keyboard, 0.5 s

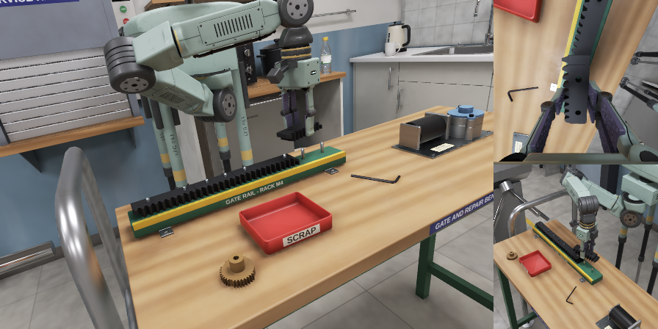R 99 200 691, -1 100 0, -68 -1 73, 38. Camera 1174, -5 37 93, 99 13 0

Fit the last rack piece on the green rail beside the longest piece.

> d23 f25 w3 e13 x13
